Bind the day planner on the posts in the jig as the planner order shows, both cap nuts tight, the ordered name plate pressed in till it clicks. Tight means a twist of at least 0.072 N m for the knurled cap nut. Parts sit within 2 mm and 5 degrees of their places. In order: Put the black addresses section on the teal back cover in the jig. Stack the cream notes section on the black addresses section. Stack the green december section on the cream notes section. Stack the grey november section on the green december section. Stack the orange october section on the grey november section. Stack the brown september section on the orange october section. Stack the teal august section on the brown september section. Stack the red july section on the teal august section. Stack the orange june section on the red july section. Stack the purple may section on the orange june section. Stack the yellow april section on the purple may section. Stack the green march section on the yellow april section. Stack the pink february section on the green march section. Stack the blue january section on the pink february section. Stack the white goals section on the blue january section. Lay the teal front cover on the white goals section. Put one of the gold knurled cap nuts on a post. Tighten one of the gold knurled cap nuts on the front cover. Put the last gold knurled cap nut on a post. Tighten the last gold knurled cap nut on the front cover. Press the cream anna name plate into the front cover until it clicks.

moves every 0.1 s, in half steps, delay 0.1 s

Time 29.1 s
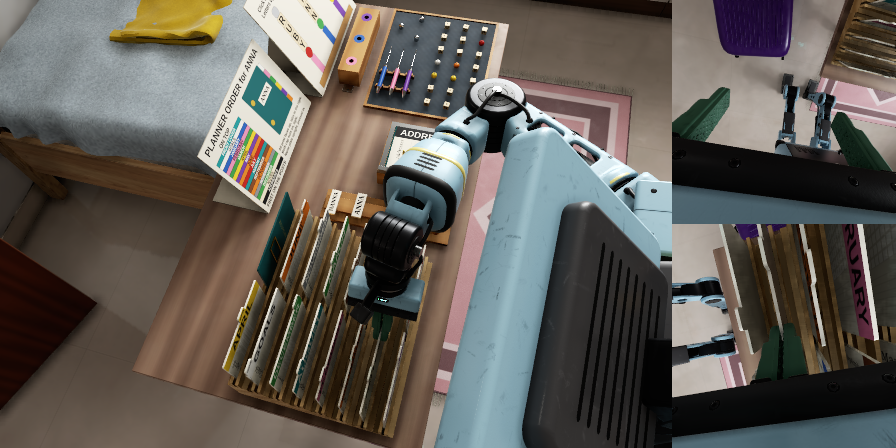C563 R498731313489592462404500528002e549693394 L490665234501600499528500596110e518621163

R500486500
R500468500
R500446500
R500430500
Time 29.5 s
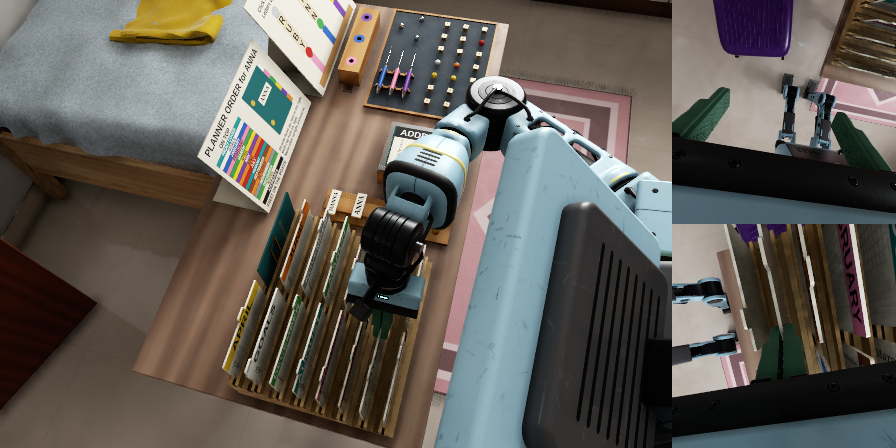C563 R498727313489592462404500528002e548692394 L490665234501600499528500596110e518621163

R500438500
R500458500
R500480500
R500494500
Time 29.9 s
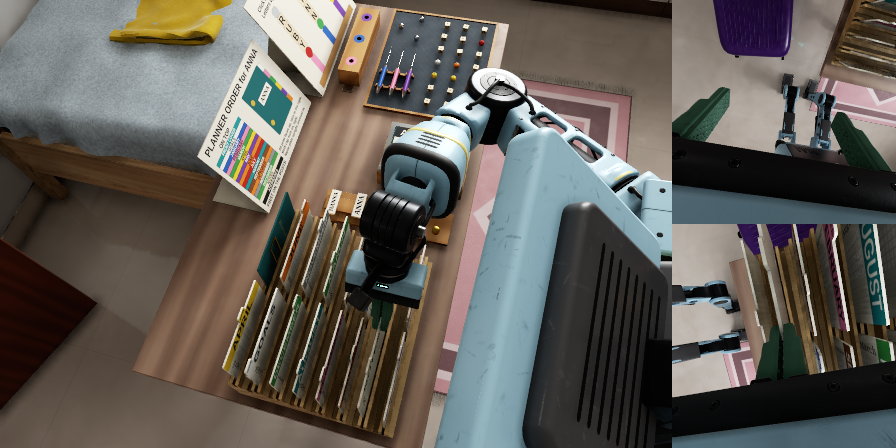C563 R498715313489592462404500528002e546686394 L490665234501600499528500596110e518621163

hold
hold
R501482501497502500500
R504458504494506497500e507478507
R508428514485514492500e518470513
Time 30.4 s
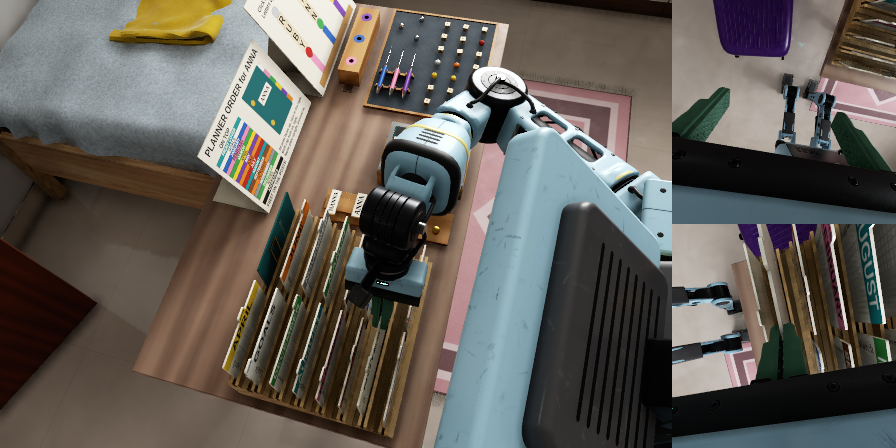C563 R498713313489591461404501529002e546685394 L490665234501600499528500596110e518621163

R515412527476522486500e535472522
R525424550468528483500
R536454571462532480500
R545490589461534479500
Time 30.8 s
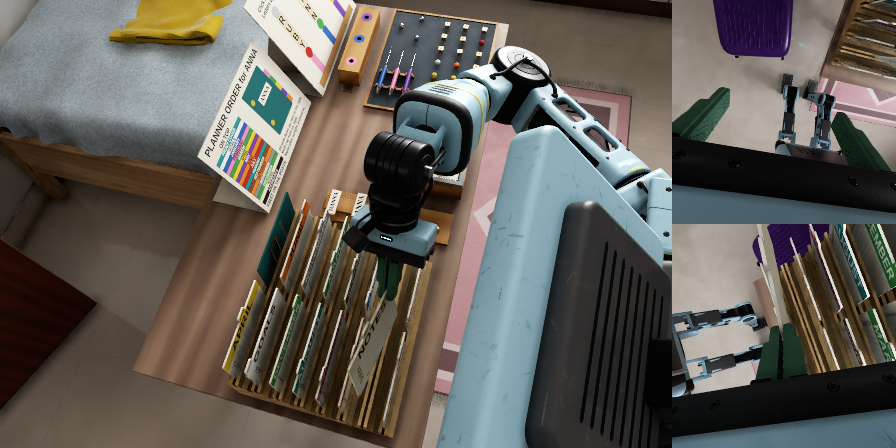C563 R502697321490584446412517544002e554680399 L490665234501600500528500596110e518620163

R549512605461536479500
R551522611460536477500
R551524614460536477500
R550524612461536479500
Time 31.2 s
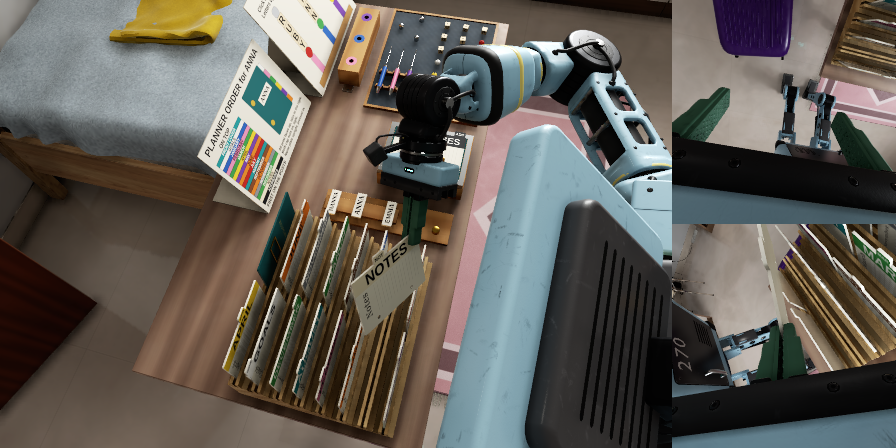C563 R513699343485567427430545556002e585685409 L490665234501600500528500596110e518621163

R549522613461538479500
R550522615463538478500
R548524616463536478500e584464484
R547526615461536479500e561474484
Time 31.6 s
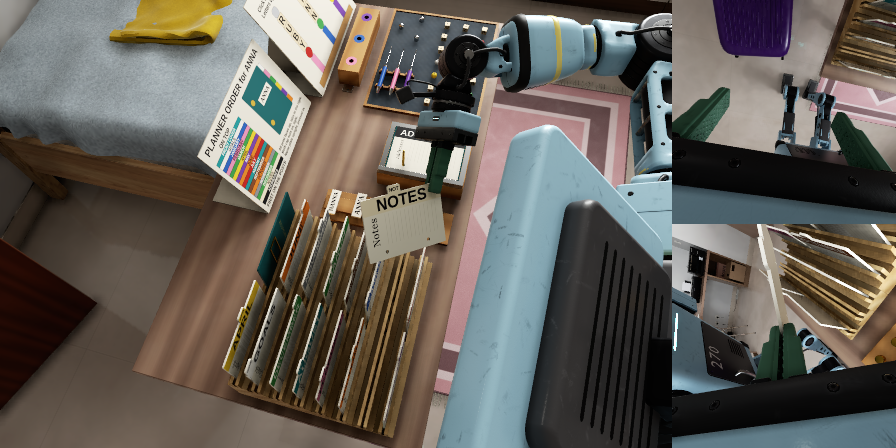C563 R524704368472548417456571555002e613678409 L490665234501600500528500596110e518621163

R547526615461536479500e544484486
R547530615461536479500
R546538613461536479500
R544546612461536479500
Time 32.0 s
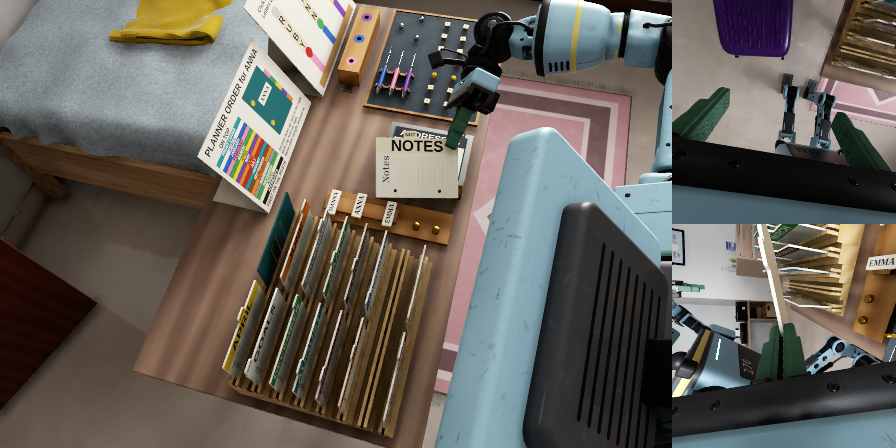C563 R534710393455528415482590540002e623674406 L490665234501600499528500596110e518621163

R542550606462534480500
R534550583469526485500
R524548557478518488500
R510538529488510493500
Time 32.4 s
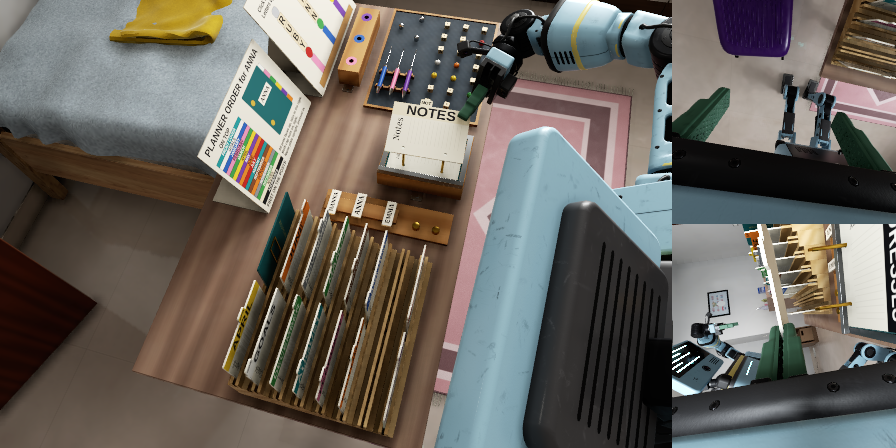C563 R542720413439515422501598518002e622676406 L490665234500600499528500596110e518621163

R500526508
hold
R499504499
hold
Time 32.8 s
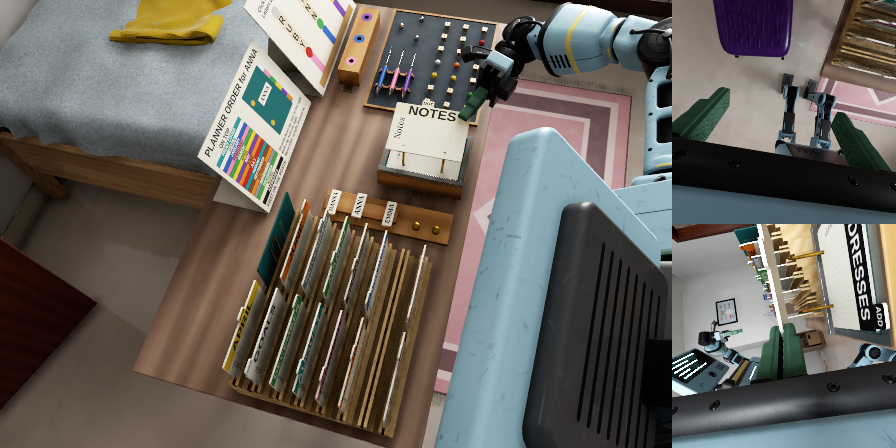C563 R543724416437514423504599515002e620678407 L490665234501600499528500596110e518621163

hold
R500504500
R500510500
R501518501500502500500
R501520501
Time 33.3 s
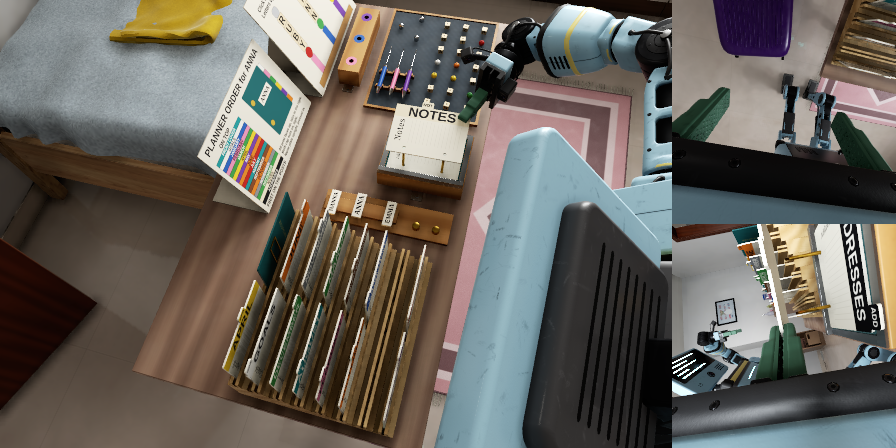C563 R543726416437514423504599515002e619679407 L490665234501600499528500596110e518621163

R501520501500502500500
R500518500
R500516500
R500514500
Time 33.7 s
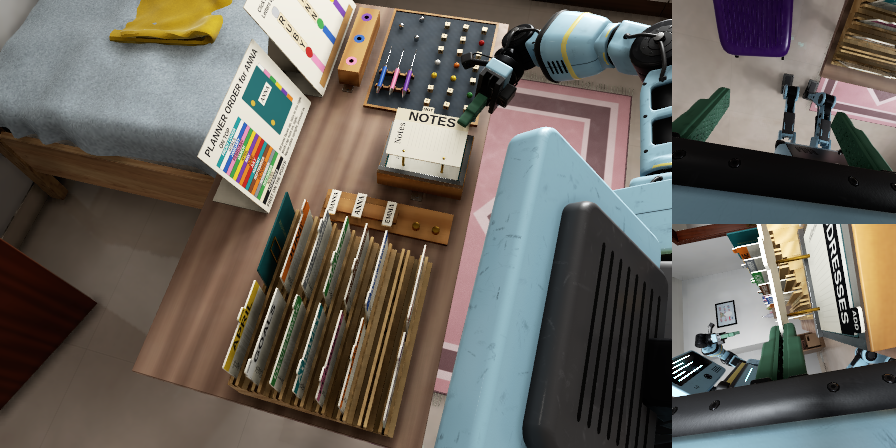C563 R543730416436514424504599515002e618680407 L490665234501600499528500596110e518621163

R500512500
R499510499
hold
hold
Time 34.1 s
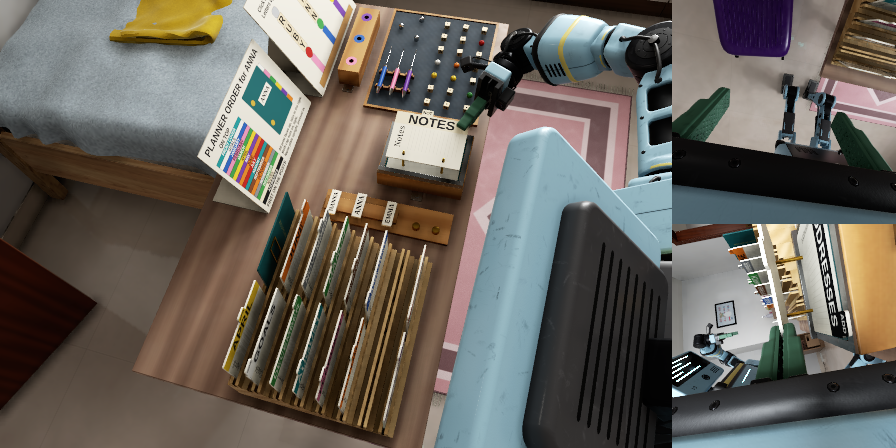C563 R543732416436514424504599515002e617682408 L490665234501600499528500596110e518621163

hold
R500508500
R500518500501500499500
R500530500503500500500
R500536500503500500500
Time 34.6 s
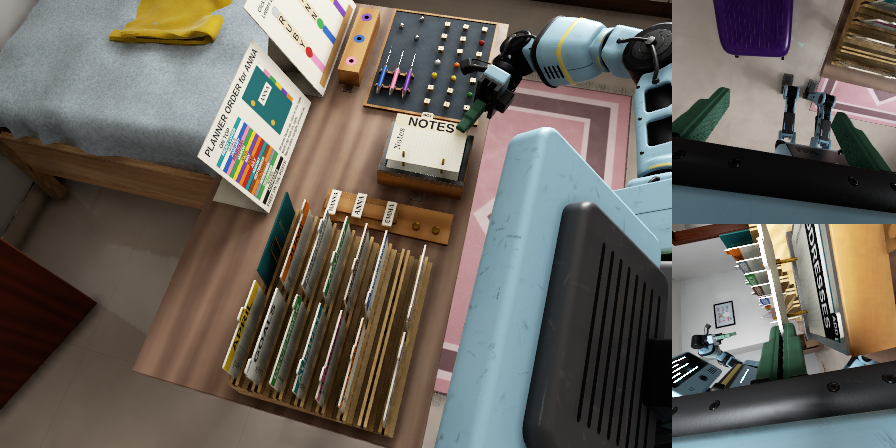C563 R543735416436515424504599515002e616682408 L490665234501600499528500596110e518621163

R500532500
R500524500501500499511
R500510497506500497500
R499500499507500499500
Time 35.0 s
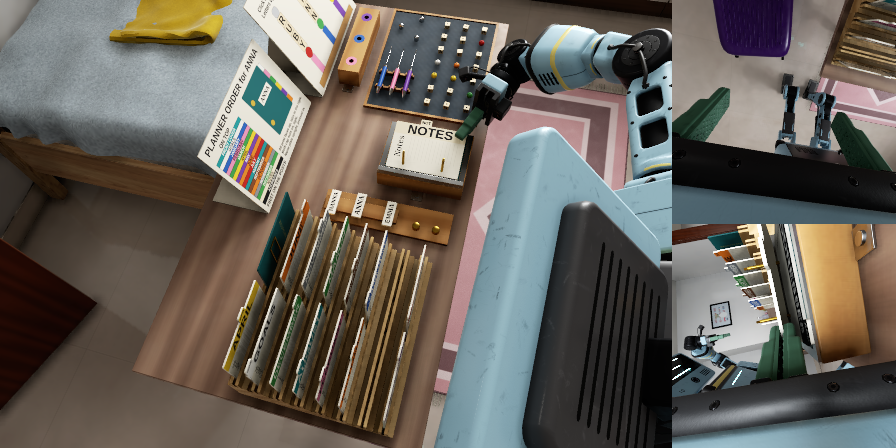C563 R543741416437516424505598517002e614686408 L490665234501600499528500596110e518621163

R500496500504500499500
hold
R500500500
hold
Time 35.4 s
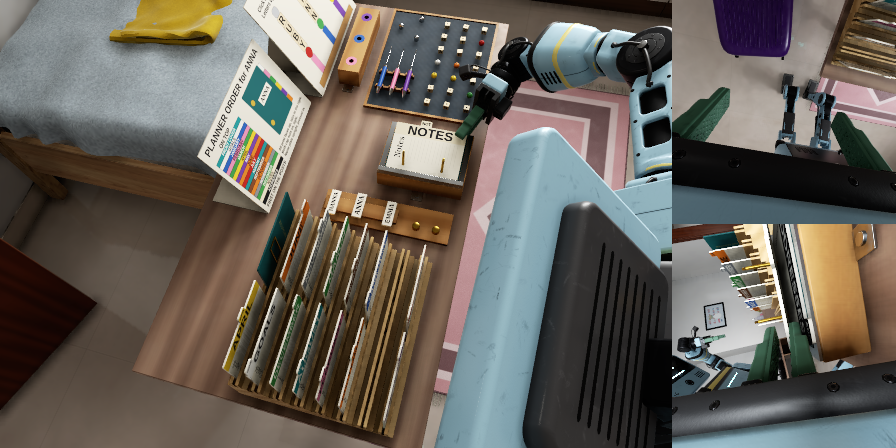C563 R543740416437519425506598520013e615684408 L490665234501600499528500596110e518621163

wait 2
R507500507
R516500518
R527498532
R534494539501498501500
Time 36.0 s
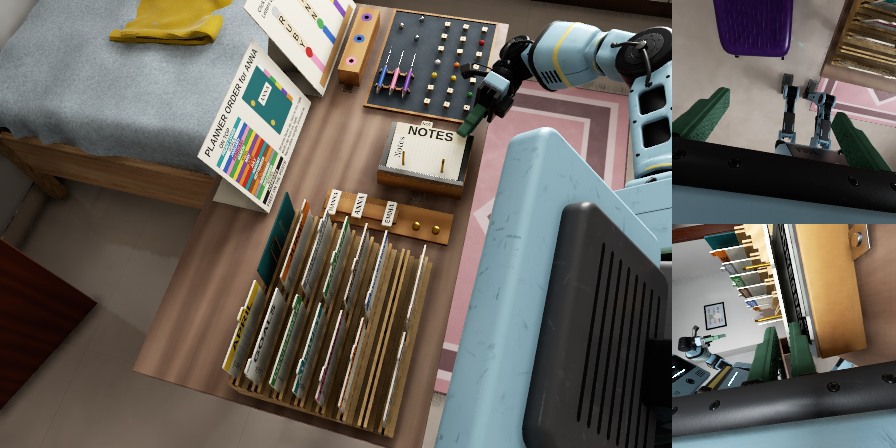C563 R544740418437519425506598520013e614685408 L490665234501600499528500596110e518621163

R530472532508492503500
R516450515515486508509
R493428487522480512500
R469420458528474515500
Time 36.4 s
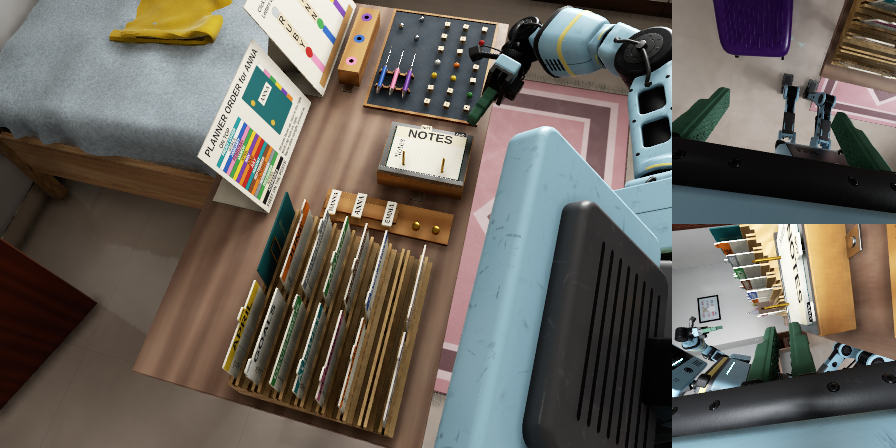C563 R550735424440521423502597526014e614684408 L490665234501600499528500596110e518621163

R448428433529470517500
R435442419531468515500
R429450413531468515500
R428452411531470518500
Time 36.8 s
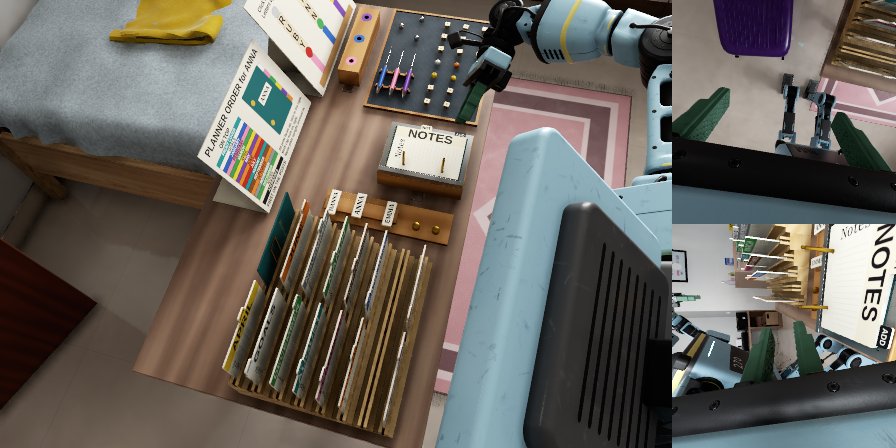C563 R540720411454533417483588544022e618678407 L490665234501600499528500596110e518621163

R427452410531470518500
R427454410531470518500
R425456411532470517500
R425460411531468515500e427520513
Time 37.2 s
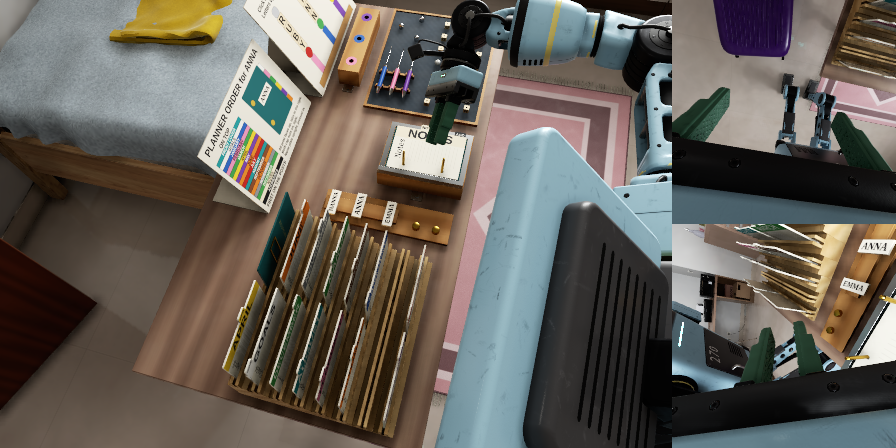C563 R525710392468547418461573556022e613680409 L490665234501600499528501596110e518621163

R424468410529468517500
R420476405531468518500
R420490405532470517500
R418498407532470517500
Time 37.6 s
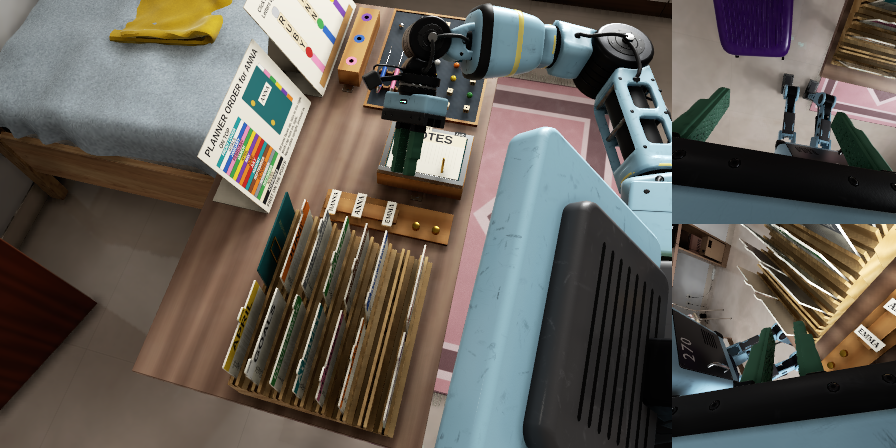C563 R508704372481562424439553559022e594684410 L490665234500600499528501596110e518621163

R418502407531470518500
R418502407531470518500e381492469
R418500407531470515500
R418500407532470517500
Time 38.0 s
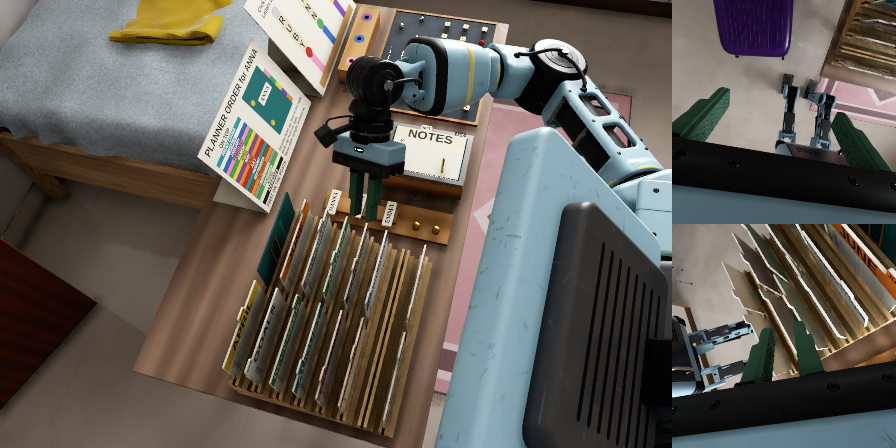C563 R491704352488576436421531553022e568685405 L490665234500600499528501596110e518621163

R417502408531470518500
R418500412531472518500
R426504421528474515500
R440508433522478512500
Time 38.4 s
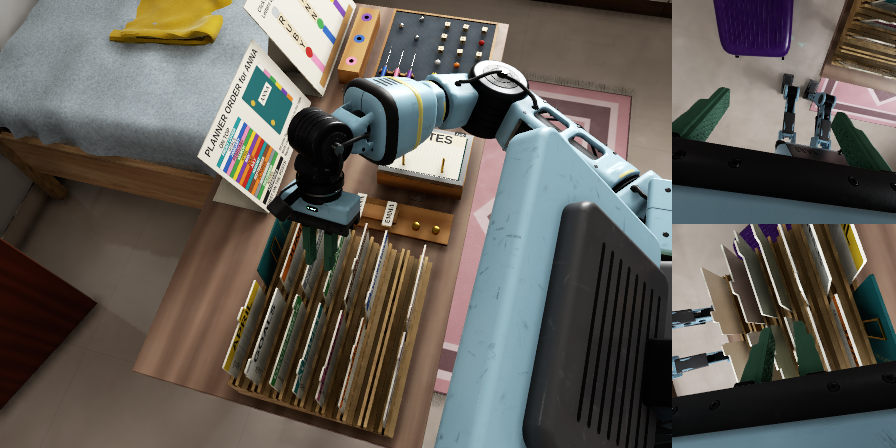C563 R473703333490588453408510538022e543680391 L490665234500600499528501596110e518621163

R462512459514486509500
R481512482507494504500
hold
R499504499
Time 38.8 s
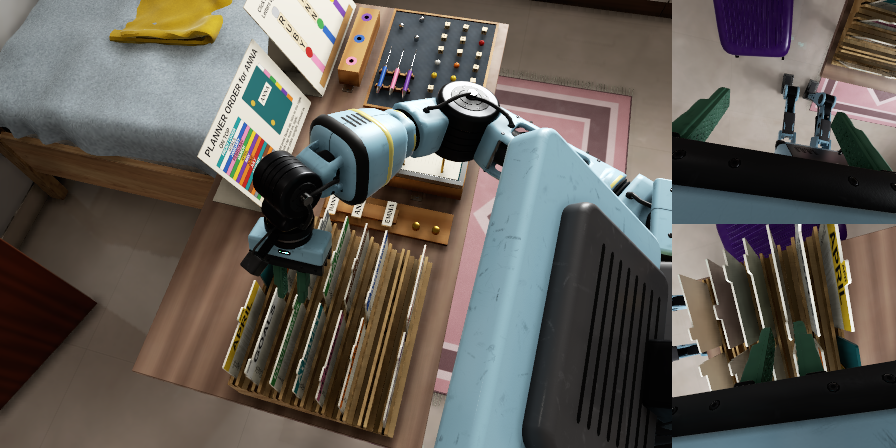C563 R464705323490592463404500528022e532678381 L490665234501600499528500596110e518621163

hold
hold
R500512503
R498528504
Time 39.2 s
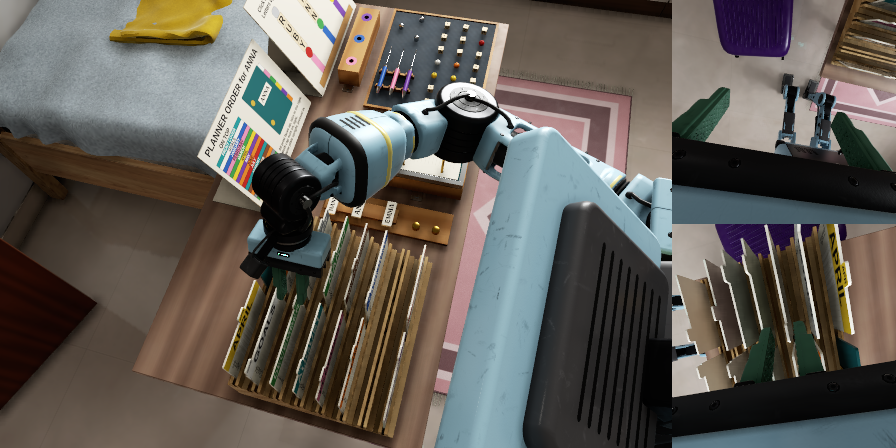C563 R464706322489592463404500528022e532678381 L490665234501600499528500596110e518621163

R498548504
R499556501
R499550501
R500534500
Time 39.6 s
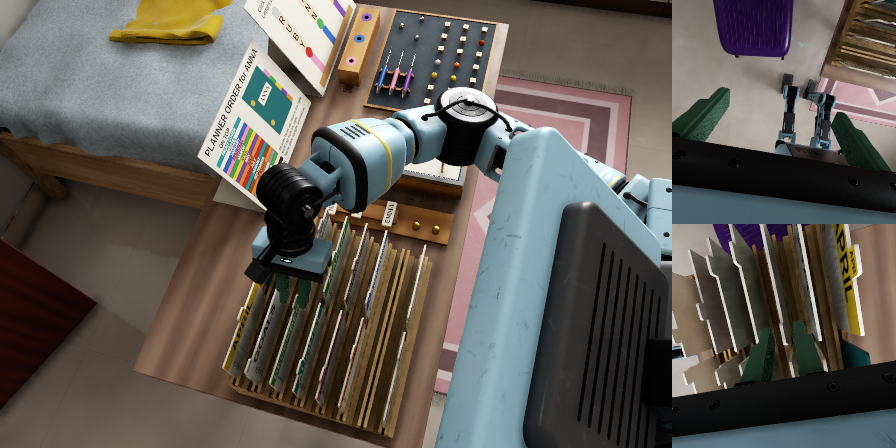C563 R464715323489592462404500528022e533683382 L490665234501600499528500596110e518621163

R500518500
hold
hold
R501500501501500501478
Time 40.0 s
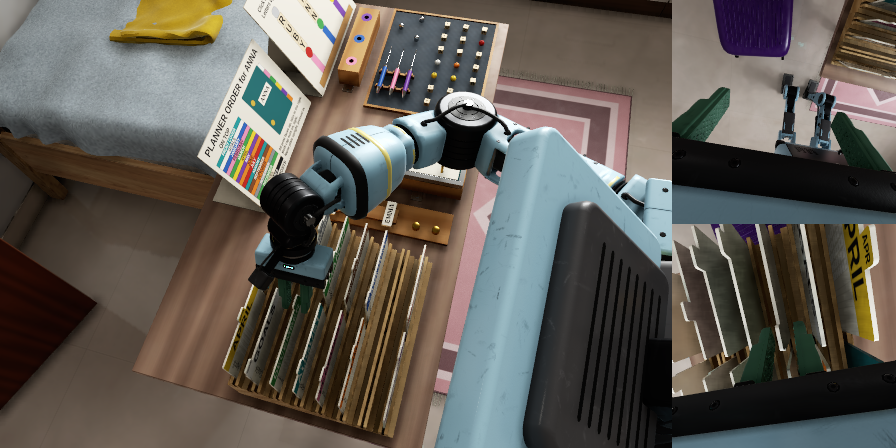C563 R463719323489592462404500528022e533685382 L490665234501600499528500596110e518621163

hold
hold
hold
R500498500
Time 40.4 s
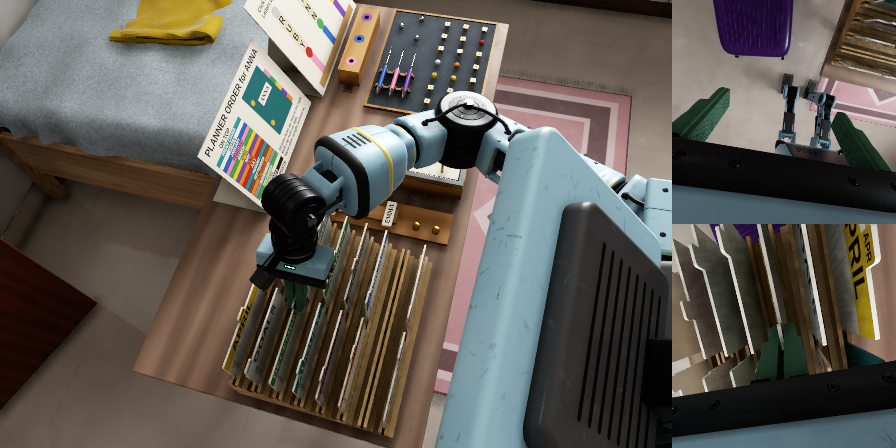C563 R464719323489592463404499528003e534685382 L490665234501600499528500596110e518621163

R500486500e501488501
R499468499e500476500
R500444500
R500430500
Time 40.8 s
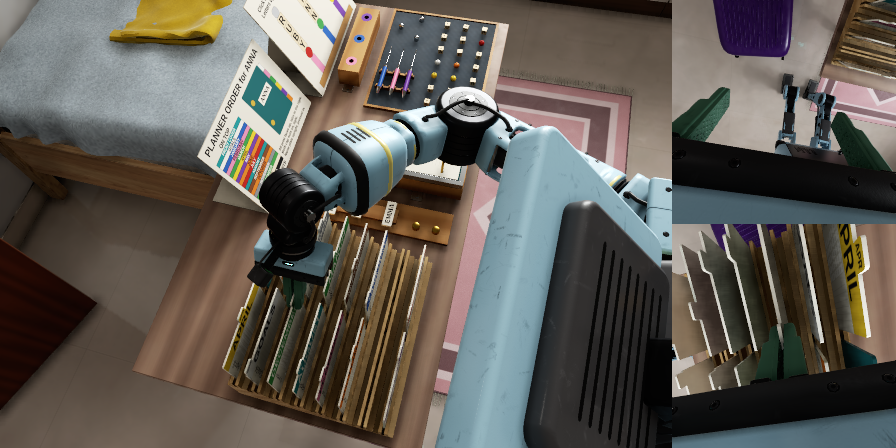C563 R464715323489592463404500528003e533683382 L490665234500600499528500596110e518621163

R500438500
R499458499
R500480500
R500492500
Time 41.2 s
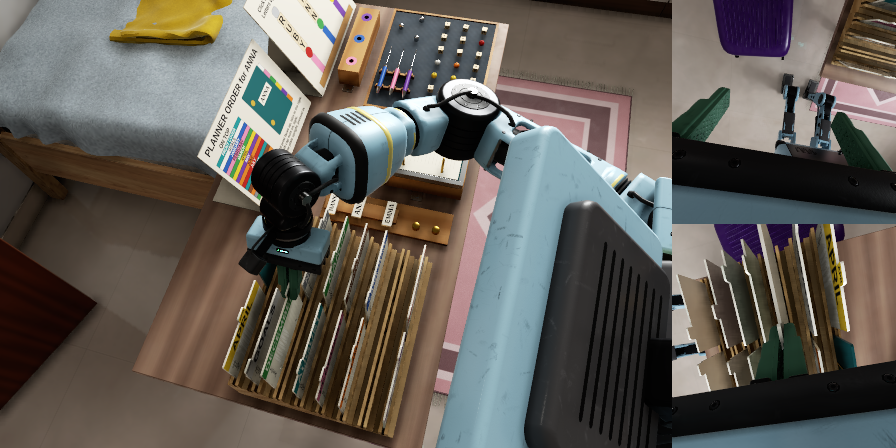C563 R464703323489592463404499528003e532676381 L490665234501600499528500596110e518621163

hold
hold
R501484501496500498500
R503462503494504497500
R507428507489510494500
